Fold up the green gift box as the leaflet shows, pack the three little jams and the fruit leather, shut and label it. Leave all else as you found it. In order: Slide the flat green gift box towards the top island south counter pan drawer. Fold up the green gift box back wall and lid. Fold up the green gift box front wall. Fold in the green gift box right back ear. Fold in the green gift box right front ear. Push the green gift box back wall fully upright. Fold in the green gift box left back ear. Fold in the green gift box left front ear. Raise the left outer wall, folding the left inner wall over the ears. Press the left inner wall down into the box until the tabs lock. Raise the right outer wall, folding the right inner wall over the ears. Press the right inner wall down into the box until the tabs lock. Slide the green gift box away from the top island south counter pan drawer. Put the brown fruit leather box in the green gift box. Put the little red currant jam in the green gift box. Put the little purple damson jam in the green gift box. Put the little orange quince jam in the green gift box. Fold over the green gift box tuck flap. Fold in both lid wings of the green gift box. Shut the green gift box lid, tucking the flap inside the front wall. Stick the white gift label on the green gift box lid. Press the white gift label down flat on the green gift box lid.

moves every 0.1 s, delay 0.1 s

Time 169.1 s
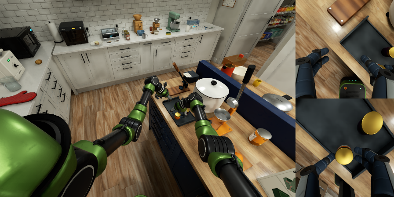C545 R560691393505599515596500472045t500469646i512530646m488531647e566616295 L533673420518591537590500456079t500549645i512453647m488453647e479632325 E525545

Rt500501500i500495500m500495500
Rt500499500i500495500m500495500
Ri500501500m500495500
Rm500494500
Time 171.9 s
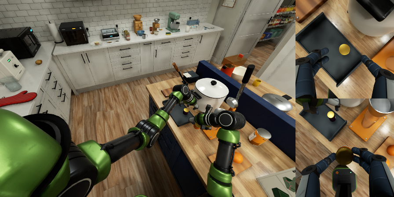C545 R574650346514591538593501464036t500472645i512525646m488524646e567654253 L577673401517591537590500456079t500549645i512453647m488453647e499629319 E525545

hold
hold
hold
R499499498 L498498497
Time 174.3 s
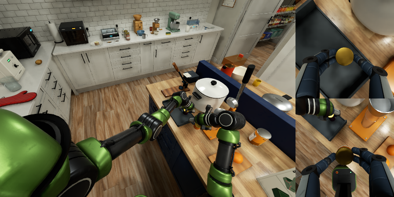C545 R574651345514591538593500464036t500472645i512525646m488524646e566654252 L578691405518591537590500456038t500528646i512473647m488473647e502622323 E525545

Lt500495499i500504499m500502499
Lt500490498i500506498m500504499
L498497498t500489497i500508498m500506498
L498490498t500491497
Ri500492498m500494499 L498481499t500491498i500509498m500507499
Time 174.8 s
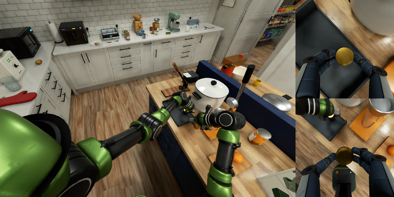C545 R574651345514591538593500464036t500472645i512525646m488524646e566654252 L578691404517591537590500456036t500527645i512474647m488474647e502622323 E525545

L499469499
L499459498
L496451495500499500500
L492446491500498500500
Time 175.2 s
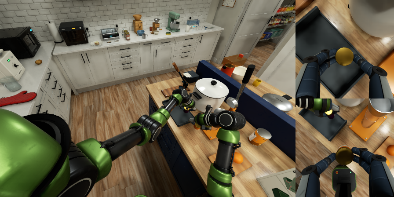C545 R574650345514591538593500464036t500472645i512525646m488524647e566654252 L578683404518591537590500456036t500527645i512474647m488474647e501624322 E525545

L484446484500497500500
L476449476500497500500
L467456468500497500500
L462463463500497500500
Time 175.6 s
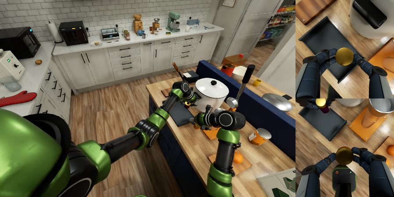C545 R574651345514591538593500464036t500472645i512525646m488524647e566654252 L574665400517591537591500458036t500527645i512474647m488474647e498630318 E525545

L458470460500497500500
L456475458500497500500
L455481457500497500500
L456485458
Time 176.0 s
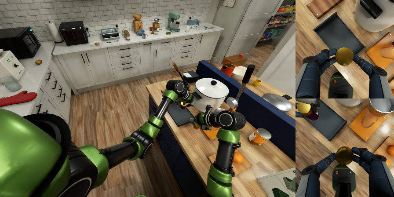C545 R574651345514591538593500464036t500472645i512525646m488524647e567654252 L561654387516591538592500461036t500527645i512474647m488474647e491641309 E525545

L469491470499498501500
L483495483
hold
hold
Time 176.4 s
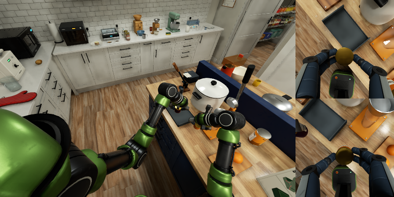C545 R574650346514591538593500464036t500472645i512525646m488524647e567654253 L550650377515591538593500464036t500527645i512474647m488474647e485648302 E525545

hold
hold
hold
hold
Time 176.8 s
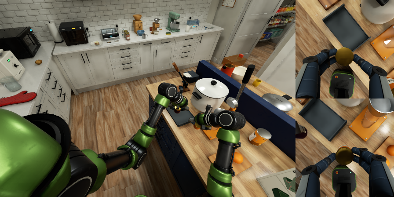C545 R574651345514591538593500464036t500472645i512525646m488524647e567654252 L550651376514591538593500464036t500527645i512474647m488474647e485648302 E525545

B498497498
B495493495
B492488492
B488483488
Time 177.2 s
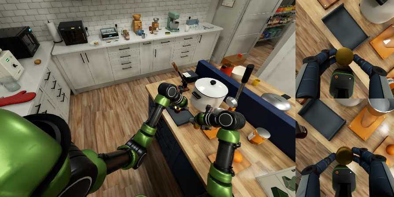C545 R575651345515592538593500464036t500472645i512525646m488524647e567654251 L550651376515592538593500464036t500527645i512474647m488474647e486648301 E525545

B484478484
B481474481
B478470478
B475465475
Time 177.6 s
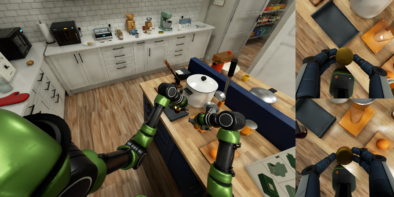C545 R574650345514591538593500464036t500472645i512525646m488524647e567654252 L550651376515591538593500464036t500527645i512474647m488474647e485648301 E525545

B472462473
B469458470
B466455467
B464452465
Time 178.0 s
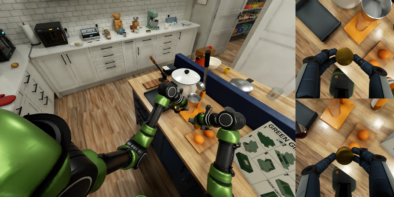C545 R574651345514592538593500464036t500472645i512525646m488524647e567654252 L550651376514592538593500464036t500527645i512474647m488474647e485648301 E525545

B462449463
B460447461
B459445460
B457444459
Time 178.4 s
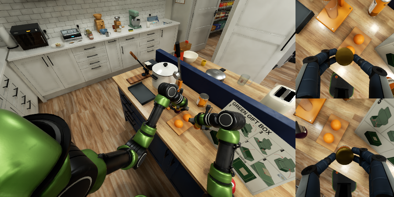C545 R574651345514591538593500464036t500472645i512525646m488524647e567654252 L550651376514591538593500464036t500527645i512474647m488474647e485648301 E525545

B456442458
B456442457
B456442457
L499499499 B455442457
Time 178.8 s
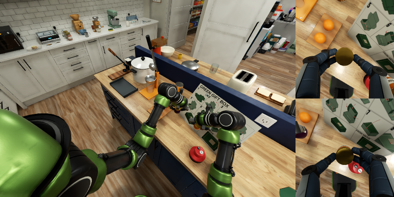C545 R574651345514591538593500464036t500472645i512525646m488524647e566654252 L550651376514591538593500464036t500527645i512474647m488474647e485648302 E525545

B456441457
B457442457
B457444458
B458446460
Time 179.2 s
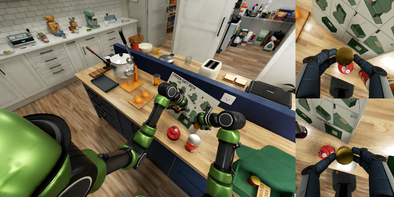C545 R574650345514591538593500464036t500472645i512525646m488524647e566654252 L550651376514591538593500464036t500527645i512474647m488474647e485648302 E525545

R498499499500500499500 B460447462
B463449463
R498499500 B465452465
Li500508498m500507497 B467456467
